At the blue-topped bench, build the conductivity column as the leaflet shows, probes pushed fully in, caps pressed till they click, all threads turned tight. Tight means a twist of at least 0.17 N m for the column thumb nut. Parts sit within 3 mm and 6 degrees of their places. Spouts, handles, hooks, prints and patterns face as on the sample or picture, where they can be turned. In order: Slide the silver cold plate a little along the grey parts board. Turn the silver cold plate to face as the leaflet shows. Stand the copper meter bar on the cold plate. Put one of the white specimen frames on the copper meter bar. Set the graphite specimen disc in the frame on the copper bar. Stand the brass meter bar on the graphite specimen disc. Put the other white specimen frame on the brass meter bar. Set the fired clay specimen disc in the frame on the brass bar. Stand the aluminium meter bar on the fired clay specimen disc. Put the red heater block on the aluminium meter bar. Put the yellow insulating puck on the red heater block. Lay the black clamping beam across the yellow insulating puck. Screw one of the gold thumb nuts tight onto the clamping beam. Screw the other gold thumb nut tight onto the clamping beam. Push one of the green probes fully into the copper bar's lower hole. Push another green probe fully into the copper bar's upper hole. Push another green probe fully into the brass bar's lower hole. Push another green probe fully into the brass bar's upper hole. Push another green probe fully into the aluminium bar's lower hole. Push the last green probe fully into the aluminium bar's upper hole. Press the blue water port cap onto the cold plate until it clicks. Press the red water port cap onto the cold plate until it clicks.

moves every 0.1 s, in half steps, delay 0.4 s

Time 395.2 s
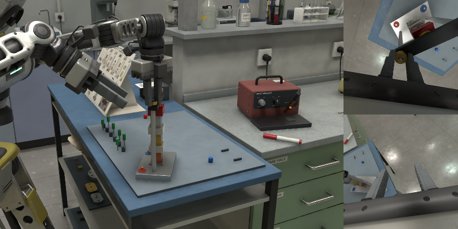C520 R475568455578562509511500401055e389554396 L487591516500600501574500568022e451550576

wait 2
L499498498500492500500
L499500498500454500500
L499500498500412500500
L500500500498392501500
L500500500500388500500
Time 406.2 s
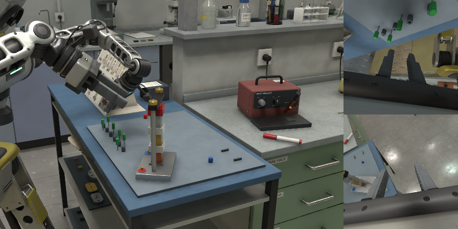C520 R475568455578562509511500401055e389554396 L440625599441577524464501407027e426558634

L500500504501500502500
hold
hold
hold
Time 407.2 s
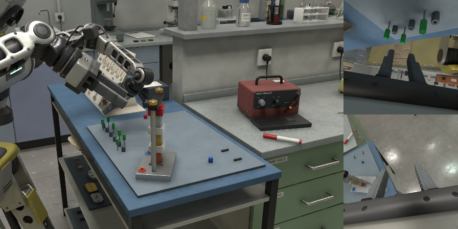C520 R475568455578562509511500401055e389554396 L436629609432569523468501405027e423562637

L485530506499502498500
L493520503
L494512502
L498506501
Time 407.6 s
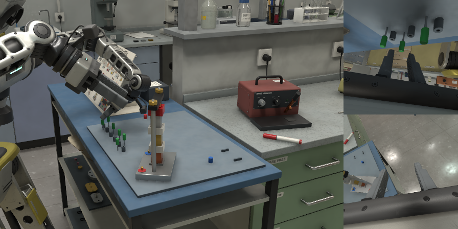C520 R475568455578562509511500401055e389554396 L433636610432569524468501405027e422564638

hold
hold
L500500500500500500480
hold
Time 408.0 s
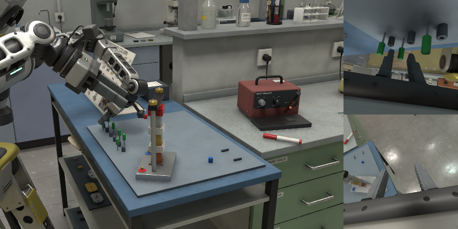C520 R475568455578562509511500401055e389554396 L431640610432570524467501405027e422565638

hold
hold
hold
L500500500500500500496
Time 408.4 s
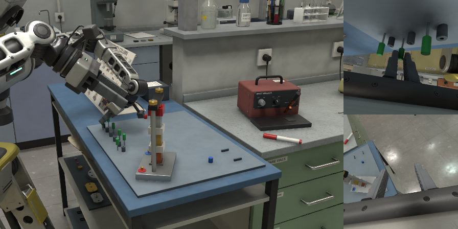C520 R475568455578562509511500401055e389554396 L431640610432570524467501405010e422565638

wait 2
R501502508501496502500 L500494500
R503504518499492503500 L500488500
R507508536498484507500 L502476499
R511512552499476509500 L501466497499498496500
R513514563498468511500 L505460490497496491500
R514516572496466512500 L508460480494496485500
R513518576496464512500e550478526 L514464469492494478500
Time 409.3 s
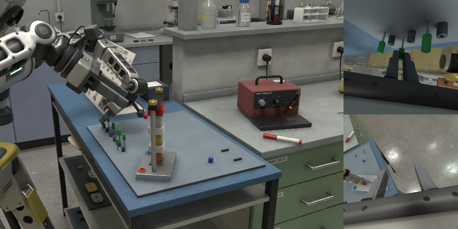C520 R475568457577562511514500401055e390554396 L431639610433570524467501405010e422565638

R513518574494464513500 L522470462490492472500
R512516572494464513500 L527476453490492467500
R512518572493464511505 L531482450489494466500
R512518572493464511500 L535488446489494466500
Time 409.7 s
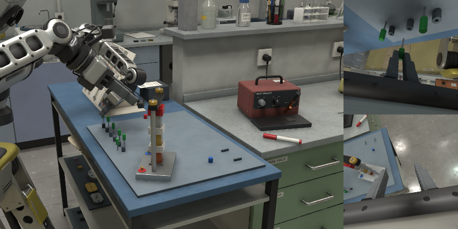C520 R478571470568569525535499406055e399551400 L432631608437575521469501405010e418562641

R512516572491464510500 L536494442489494466500
R511516570491464510500 L537500439491494465500
R511518570491464510500 L536502437491494465500
R513516570490464508500 L538506435491496465500
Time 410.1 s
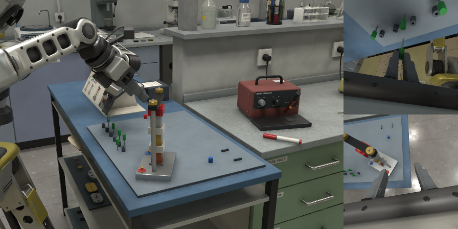C520 R481575486553576538559500419055e411547407 L438626598456589512474500403010e414560643

R513516568488464507500e550494567 L538510435491496465500e525490482
R513518568488464507500e548494572 L538514435491494465500e528490477
R513516568488464507500 L537516433491494465500e533494475
R513516568487466505500 L534520432493496464500
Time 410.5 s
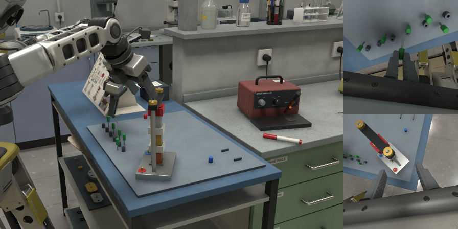C520 R483579501535582544578500438060e424547419 L446625586480598505479500402010e417558641

R512516566488466502500 L534520430493496464500
R512516560488468502500 L532522431493496464500
R513512551490472502500 L530522431493496464500
R507508536494480500500 L528524432493496464500
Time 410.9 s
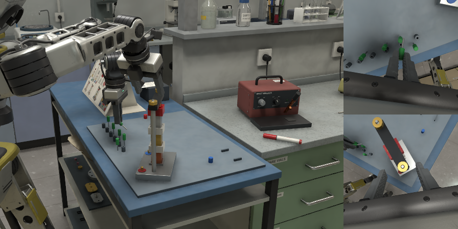C520 R486582516518588544592500461060e434546434 L454628571506600499483500402010e423557636

R504504522496488500500 L527524430493494464500e553526435
R501502508 L525524431493494464500e551528425
L526522433495496463500e547536425
L524520440496498465500
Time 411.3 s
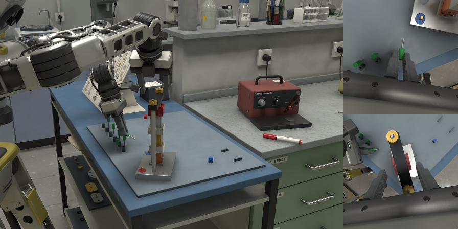C520 R488586529506592539599500484060e441547452 L461633557532595496485500401010e434559627

L521518447495498470500
L515512465497498480500
L509506478498498488500
L503502490498500494500
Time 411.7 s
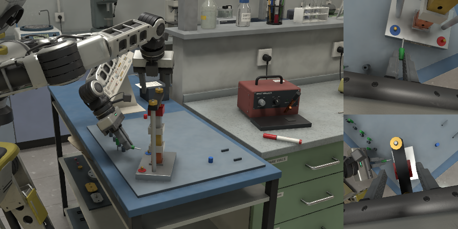C520 R489586532504593537599500489060e442548456 L467638542556583493489500401010e445565612

hold
hold
hold
R502508499
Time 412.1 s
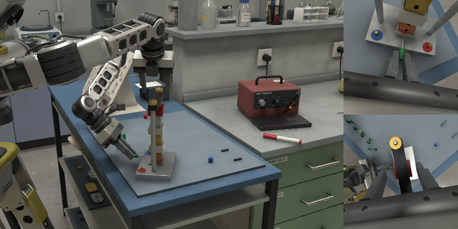C520 R489586532504593537599500489060e442547456 L470641533568573493490499400010e449572602

R502518499
R499534498501500502500
R499546498
R501546497
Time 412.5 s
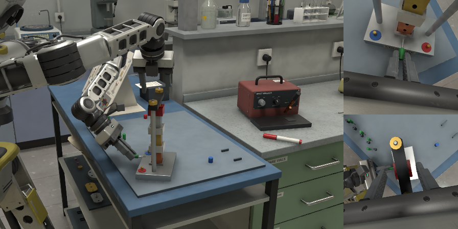C520 R489586532504593537599500489060e442547456 L470641533569572492490499401010e449573602

R502538499
R500526500
R500514500
hold
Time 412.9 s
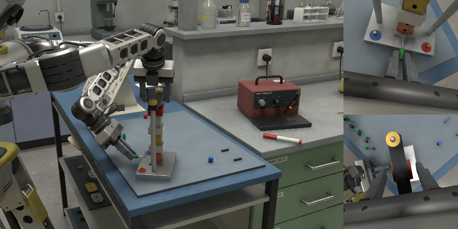C520 R489594532504593537599500489060e443551455 L470641533569572492490499401010e449573602

R500502500
R500500500500502500478
hold
hold
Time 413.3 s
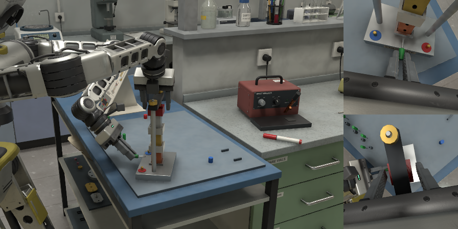C520 R489599532504593537599500489060e443554454 L470641533569572492490499401010e449573602

hold
hold
R500500500500500500491
hold
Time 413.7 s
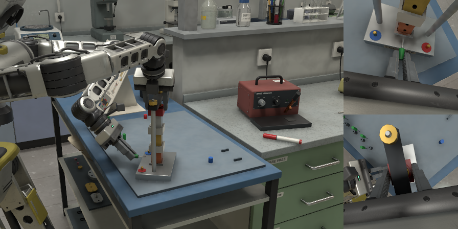C520 R489599532504593537599500488044e443554454 L470641533569572492490499401010e449573602

hold
hold
R500504500
R500506500
R499510498
R500512500
hold
R500512500
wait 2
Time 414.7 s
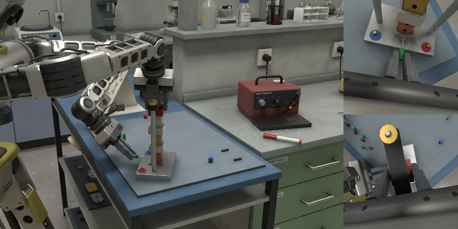C520 R489599532504593538599500488044e443554454 L470641533569572492490499401010e449573602

L506500500
L511502500
L517502500501502502500
R499512498 L522502501
L521500499
L521500499e502488499
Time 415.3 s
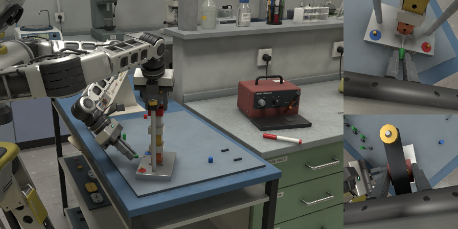C520 R489599532504592538599500488044e443554454 L470641533569572492490499401010e449573602

L521500499e502488499
L521500499
L523500498500500500500
L523500498
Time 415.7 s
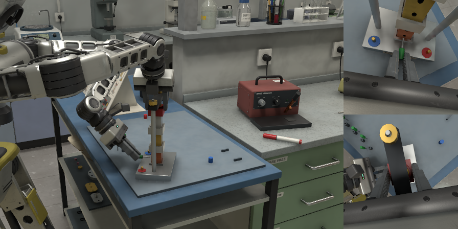C520 R489599532505592538599500488044e443554453 L474641533568573492489499401010e448572602

L521500499
L518500497
L513500500
L508500499
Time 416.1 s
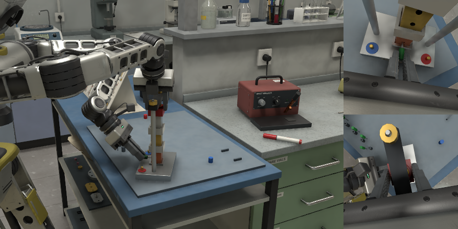C520 R489599532505592538599500488044e443554453 L478641533568573491489499401010e449571602

hold
hold
L502502499500500500500
hold
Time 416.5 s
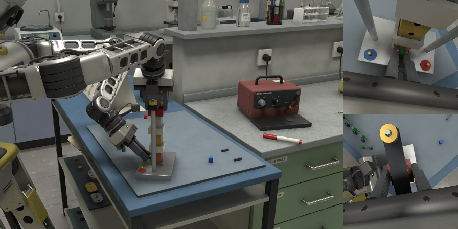C520 R489599532505592538599500488044e443554453 L481641532568573491489499401010e449571602

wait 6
L502502499500500500512
hold
hold
hold
L498500501
L496500501
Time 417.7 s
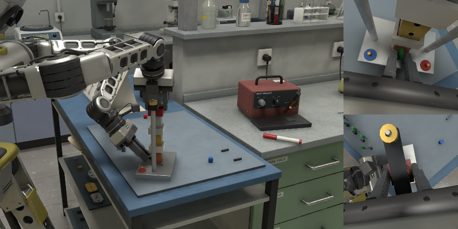C520 R489599532505592538599500488044e443554453 L482641532568573492489499401022e449571602

L490500502
L476500505
L463498510499500503500
L456498519502500510500
L455496528503502518500e490482529
